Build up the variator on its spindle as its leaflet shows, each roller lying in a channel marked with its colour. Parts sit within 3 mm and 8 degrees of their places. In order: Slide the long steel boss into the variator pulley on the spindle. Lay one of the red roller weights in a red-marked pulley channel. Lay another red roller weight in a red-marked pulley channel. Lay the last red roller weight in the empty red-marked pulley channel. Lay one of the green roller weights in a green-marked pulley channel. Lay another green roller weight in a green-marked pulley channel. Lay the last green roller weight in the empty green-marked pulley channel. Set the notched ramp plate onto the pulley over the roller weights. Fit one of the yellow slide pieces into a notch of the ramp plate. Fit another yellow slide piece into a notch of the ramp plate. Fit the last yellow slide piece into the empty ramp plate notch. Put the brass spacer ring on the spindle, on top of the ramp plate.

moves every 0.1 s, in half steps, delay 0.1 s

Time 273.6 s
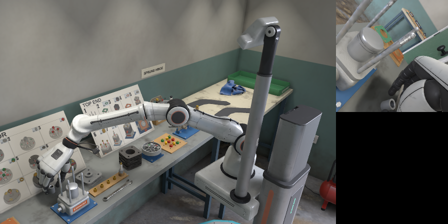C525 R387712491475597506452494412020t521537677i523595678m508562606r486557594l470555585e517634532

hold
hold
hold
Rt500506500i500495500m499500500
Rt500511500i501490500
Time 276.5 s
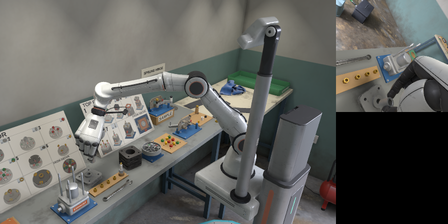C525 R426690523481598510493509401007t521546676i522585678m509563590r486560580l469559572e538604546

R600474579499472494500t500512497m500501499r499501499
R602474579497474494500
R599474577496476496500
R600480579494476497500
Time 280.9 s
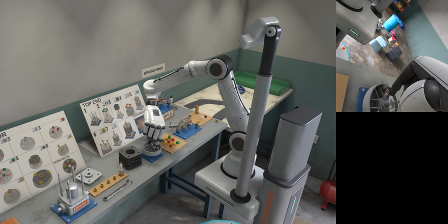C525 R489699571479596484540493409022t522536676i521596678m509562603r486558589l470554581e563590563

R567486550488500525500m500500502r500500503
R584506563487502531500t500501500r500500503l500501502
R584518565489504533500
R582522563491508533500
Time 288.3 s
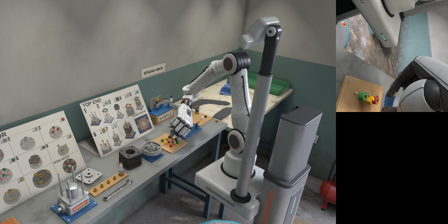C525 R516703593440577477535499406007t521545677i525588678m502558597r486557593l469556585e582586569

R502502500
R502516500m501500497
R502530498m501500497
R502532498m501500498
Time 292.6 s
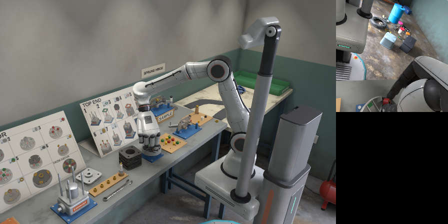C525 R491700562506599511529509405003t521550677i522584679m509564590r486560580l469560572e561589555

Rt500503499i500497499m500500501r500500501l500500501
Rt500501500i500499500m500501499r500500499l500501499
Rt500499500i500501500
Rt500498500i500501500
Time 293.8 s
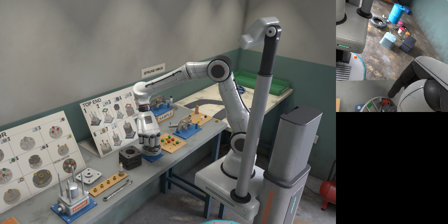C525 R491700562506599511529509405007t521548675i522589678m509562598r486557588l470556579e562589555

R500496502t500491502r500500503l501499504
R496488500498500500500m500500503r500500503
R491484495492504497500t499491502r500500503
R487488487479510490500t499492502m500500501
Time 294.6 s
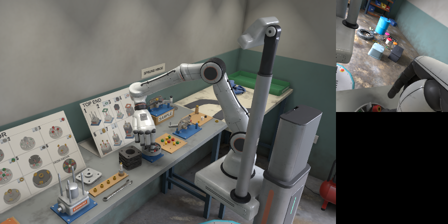C525 R488697557515599492521489403015t521539678i522588678m509562605r486557593l470555584e554594560

R502498498496502498500
hold
Ri501500500
R504502502
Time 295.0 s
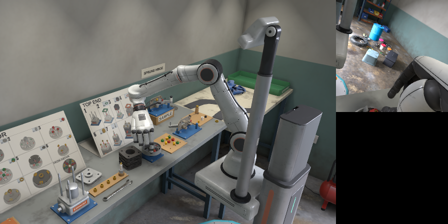C525 R487698555517597485518482403010t521544677i522588678m508562605r486557593l470555584e552595561

R508508501
R510512503
R508510503
R508506503
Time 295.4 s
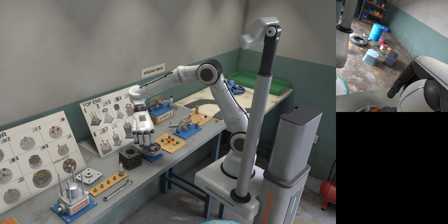C525 R488699555517597485518482403010t521544677i523588678m508562606r486557593l470555584e552596562

R508504501m499500500
R506502501t500501499
hold
R504500500m499500500
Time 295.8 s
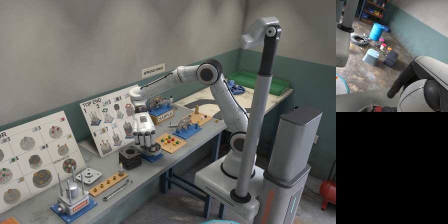C525 R489701556517597485518482403009t521545677i523588678m507562606r486557593l470555584e552596562

R506502499
R506500501i500501500m499500500
R506496501t501499501i501501500m499500500
R502492500
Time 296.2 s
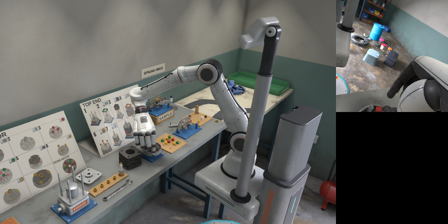C525 R490701556517597485518482403008t521546676i523587678m507562606r486557593l470555584e552595562

R494484497i501501500m499500500
R490480495m499500500
R492484497m499500499
R496490498m499500499
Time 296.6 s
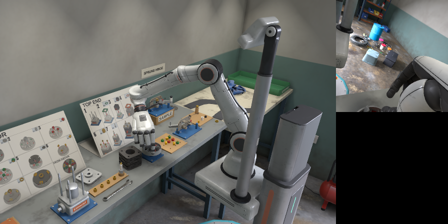C525 R488698555517597485518482403009t522544677i525587678m506562606r486557593l470555584e552595561

Ri500501500m498499499
Ri501501500m498499500
hold
hold
Ri501502501m498500499
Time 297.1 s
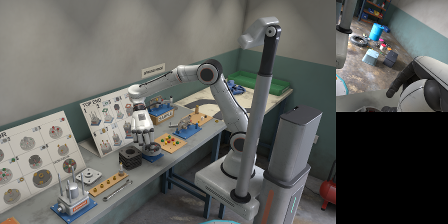C525 R487697555517597485518482403009t522544677i527587678m504562606r486557593l470555584e552595561

hold
R504498502
Ri501501500m498499500
R504498500
R504498500i501501500m498500500
hold
R504496502
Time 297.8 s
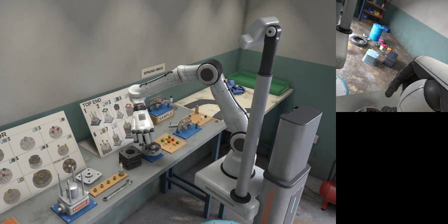C525 R488697555517597485518482403009t522544677i530586678m502562606r486557594l470555584e552595561

R509478509500502500500m498500499
R516460525500506500500
R533470559502516504500
R552496592505524506500r499500500
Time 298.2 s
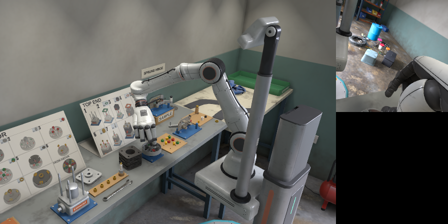C525 R490692559516598485515483403009t522544677i530587678m501562606r486557594l470555584e555594561

R564510609507528505500
R567514614509528507500
R564514611511526507500
R564516611513526507500
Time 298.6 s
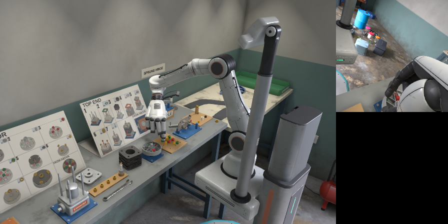C525 R503695583508599487495487401009t522544677i531586678m501562606r485558594l470555584e566590566

R564516611517524507500
R562514605517522507500
R547518580514516505500
R535526553512510503500
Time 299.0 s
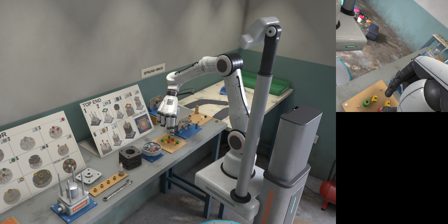C525 R516699608500600495476496403009t522544677i531586678m501562606r485558594l470555584e575588572

R516520525508504501500
hold
hold
hold
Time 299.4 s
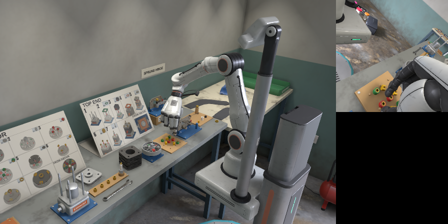C525 R518702611499600498474498403009t522544677i531586678m501562606r485558594l470555584e576588573

Rr499500500
hold
R500500498
Rm499500500
hold
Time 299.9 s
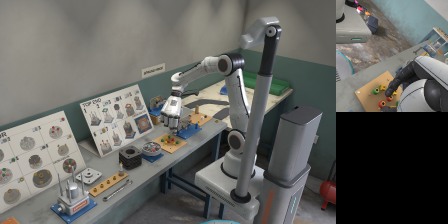C525 R518702611500600499474499403009t522544677i531586678m501562606r484557594l469555584e576588572

Rl501500500
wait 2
Ri499502500m495499498
Ri498502500
Ri497502500m496499497
Ri496501500m497499497
Ri496501500r501500500
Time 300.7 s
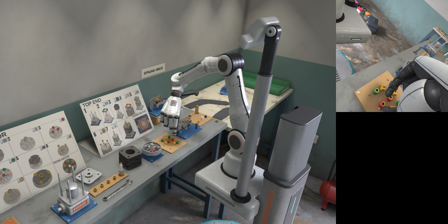C525 R518702611500600499474499403008t522544677i530587678m500560603r484557594l469555584e576588572

Ri496501500m498500497
Ri496501500m499500497
Rm499500497
Rm499500497
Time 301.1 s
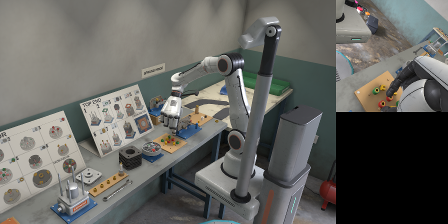C525 R518702611500600499474499403008t522544677i527589678m500558599r485557593l470555584e576588572

Ri497500500m500500497
hold
Rm500500497
R500502498t500501500i498499500m501500497
R499516492
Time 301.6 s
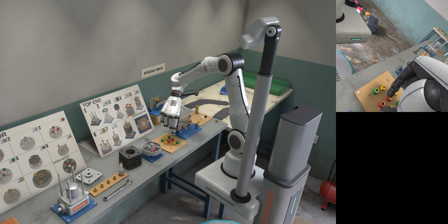C525 R518702611500600499474499403008t522544677i525590678m501558595r485557593l470555584e576588572

R499532488m501500498
R499536490m501500498
R499530494m501500498
R502522498502502500500
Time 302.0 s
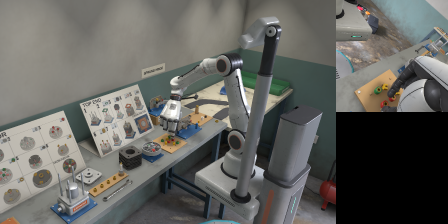C525 R517708609500600499474499403007t522545677i523589679m502557592r485557593l470555584e574589574

R502516498m501500499
R502508498500500500500
R502502500m501500500
Rm501500500
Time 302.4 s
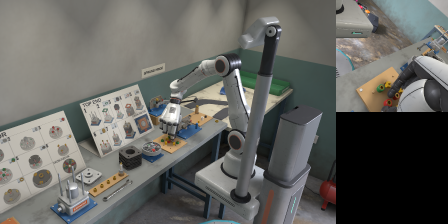C525 R517712609500600499474499404007t522545677i523589678m504557591r485557594l470555584e573590575

hold
Rt500504500i499496500m504505515r501500500
Rt499506500i499494500m504505515
Rt499503500i499493500
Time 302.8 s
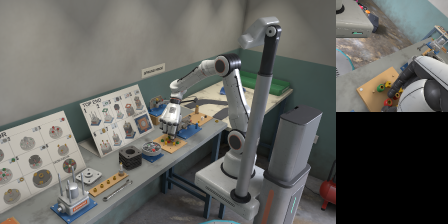C525 R517712609500600499474499404006t522546677i523589679m506557594r485557594l470555584e573590575

Rt500503499i500497499
Rt501507498i501495498m500500498r500500498l500500499
Rt501508498i501495498m500499495r500500496l500500496
R500496498t501509497i501494498r500500496l501500496
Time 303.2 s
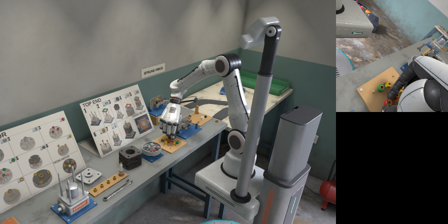C525 R517712609500600499474499404004t522548677i522584678m509562605r486557593l470555584e573590575

R495476492498506500500i501493498m500500495r500500496l501501496
R487456485496514498500t500509498m500500495r500500496l501501496
R469452471492532497500t500506499i501495499r500500496
R454462458485546493500t500505499i500496499m500500496r500501496l500501497
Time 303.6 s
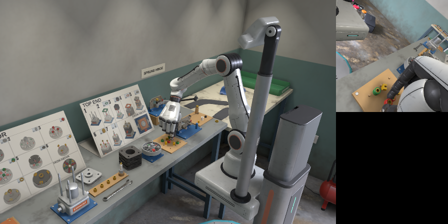C525 R516707608501600498469498405002t522550676i523584678m509562598r486557588l470556579e575589573

R445468451479552492500i501495498m500501497
R443470451477554492500t501506498i501493498m500501497r499502498l500501498
R446472453473552492500t501507498m500501497r499502498
R448472455471550491500t501508498i500493498m500501497r499501498l500501498
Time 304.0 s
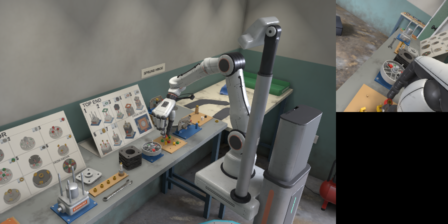C525 R504700597505599484436491423003t521549677i523584678m509563594r486558584l470558575e576587568

R448476457469550489500m500501497r500501497l500501498
R450478456467548489500r500501497l500501498
R452484456465546487500m500500498r500502498
R452490458463544485500
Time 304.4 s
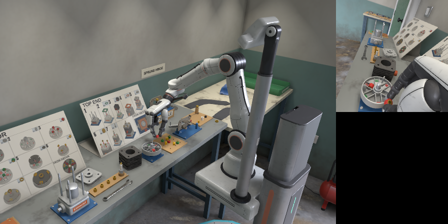C525 R493694587504592461412485454003t521549677i522584678m509564591r486560580l469559573e576586566

R452498460462542483500
R456506462462540483500
R467520469469530487500
R478534478477522490500
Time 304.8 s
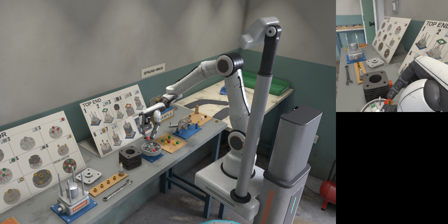C525 R482693577500578437401489487003t521550677i522584678m509564589r486561580l469559572e573587567

R489538489488512495500
R498532496
R502518500
R502506500t501507498i501494498
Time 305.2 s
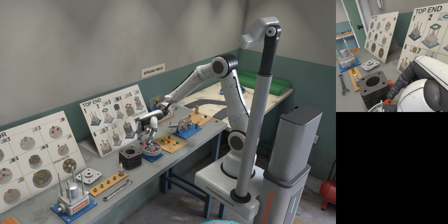C525 R478700573497570429400494498003t521550677i522584678m509564589r486561580l469559572e569590571

Rt501505499i501496499m500500502r500499501l501500501
Rt501504499m500499504r500499503l501499503
Rt501503499i500497499m500500503l501499502
Rt500501500i500499500m500500499r500500499l500500499
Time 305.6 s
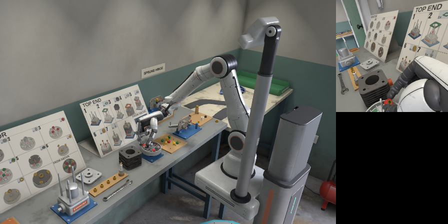C525 R478701573497570429400493498003t521549677i523584678m509563591r486560581l469559574e568590571

Rt499500500i499500500m500500497
Rt500499500i500501500m500500497r500501498
Rt500498500i500502500r500501499
Rt500498500i500503500
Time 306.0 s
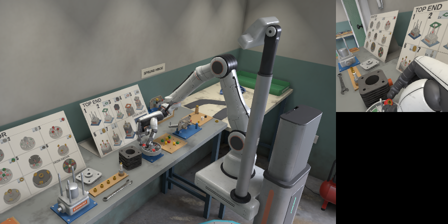C525 R478701573497570429400493498005t521548677i522585678m509563590r486560581l469559573e568590571

Rt500497500
Rm500500502r500500501l500500501
Rt501497500
Rt501496500
hold
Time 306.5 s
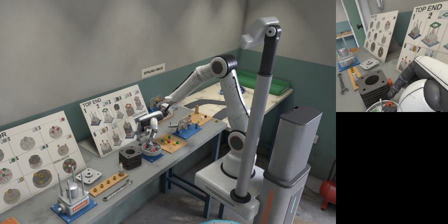C525 R478701573497570429400493498009t521546676i522589679m510563591r486561581l468559574e568590571

hold
R504496500t500496501
R504490502502500500500t500495501
R502484504504502500500
R501484506512508503500
R498486504525512506500
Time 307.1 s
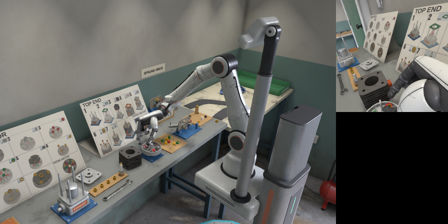C525 R478699574496571430400493499010t521545676i522589679m510563591r486561581l468559574e569590570

R494488503535514507500
R490490501543514506500t500502500m500500503r500499502l501498503
R490492501545512506500t500503500m499501506l501499504
R490492501545510506500m499500507r500496506l502496505
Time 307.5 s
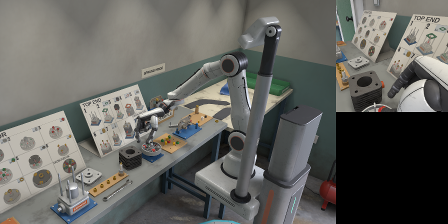C525 R475698576486587453401488507012t521542677i522589679m510563593r486560583l469557575e581583556

R490492501537506505500m499501506r500496506l501497505
R494494499526504502500m500497507r500497505l501498504
R496496500514502501500m500498506r500500503
R500498500506500501500m500499505r500500503l501500502
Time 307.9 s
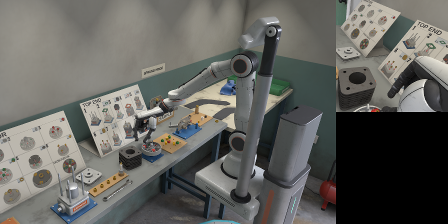C525 R473698577482595474402484508010t521544677i522589679m509563601r486556589l470554581e587581550

hold
Rr499500502l500501502
R502500500r499501502
R502506496
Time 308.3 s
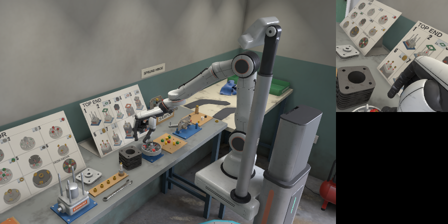C525 R473698577482596477402483508010t521544677i522589679m509562605r486556592l470555584e587581549

R501512494498500500500
R501512494
R502508496
R502506496
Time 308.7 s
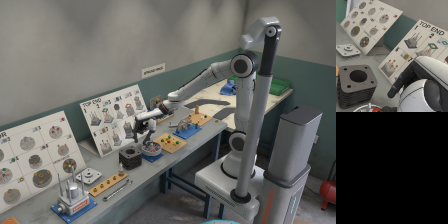C525 R473700576482595476402483508010t521544677i522589679m509562605r486557593l470555584e586582550

R502504496
R502502496
R502502498
R502502498
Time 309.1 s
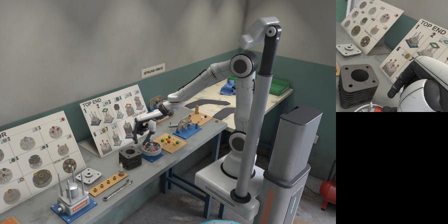C525 R473701575482595476402483508010t521544677i522589679m509562605r486557593l470555584e586582550

Rt500501499
R502498496
R502494498
R503488506
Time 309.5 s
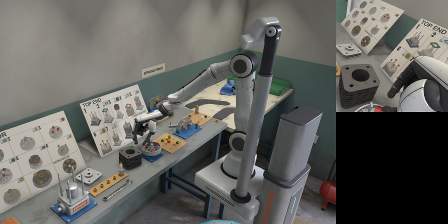C525 R473701575482595476402483508009t521545676i522589679m509562605r486557593l470555584e586582550

R503482514
R503482514t500500501
R501486510
hold
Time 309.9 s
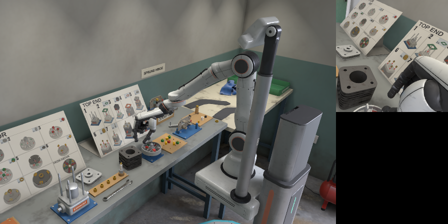C525 R473698577482595476402483508009t521545676i522589679m509562605r486557593l470555584e587581550

hold
hold
R511482509500498500500
R524468524498496498500
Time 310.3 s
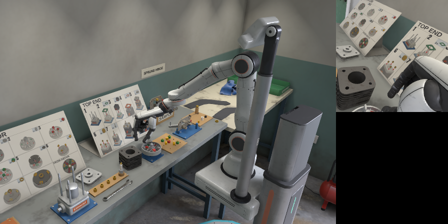C525 R473698577482595476402483508009t521545677i522589679m509562605r486557593l470555584e587581550

R551478554493488493500
R575504576489480487500
R586516589487476485500
R589518592486472483500
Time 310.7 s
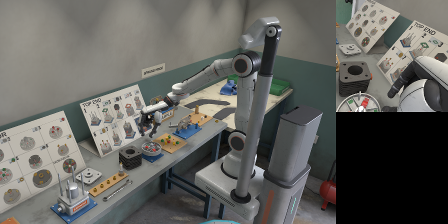C525 R483694587488595471401488500009t521545677i522589679m509562605r486557593l470555584e587582552

R586518591486466481500
R582520583488464481500
R568526560493470485500
R547530532495480488500
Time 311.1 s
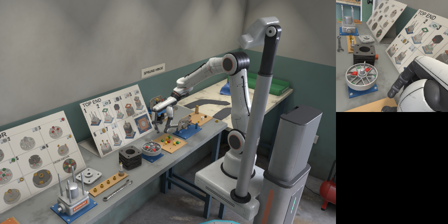C525 R502698605506592462403497478009t521545677i522588679m509562605r486557593l470555584e580587570

R523520510497488492500
hold
hold
hold
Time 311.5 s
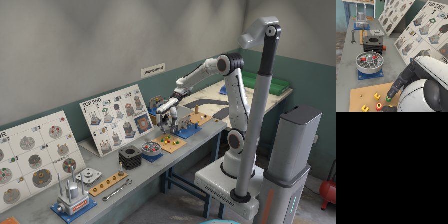C525 R509702610515590460405501468009t521545677i522588679m509562605r486557593l470555584e577590576

R505516486
R510532473
R510538475
R507530485502502500500
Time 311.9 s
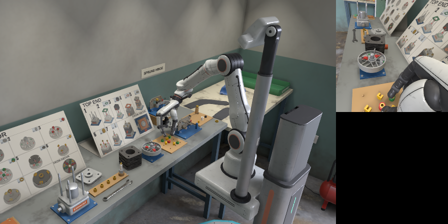C525 R510706607515590460405502468009t521545677i522588679m509562605r486557593l470555584e577590576

R503524492
R502520496
hold
R502502500
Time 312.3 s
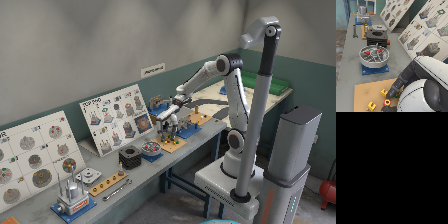C525 R510712605515591460405502469009t521545677i522588679m509562605r486557593l470555584e576590577

hold
hold
Rt500506500i500494500
hold
Rt500506500i500493500
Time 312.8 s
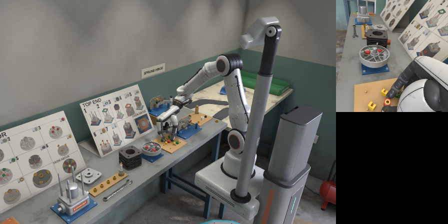C525 R510712605515591461405502469005t521548677i522586679m509562605r486557593l470555584e576591577

Rt500504498i500496498m500500499
Rt501507497i501493497m500500496r500501496l501501497
Rt501505498i501495498m500499495r500500496l501501496
R500488496500498502500i500496499m500500495r500500496
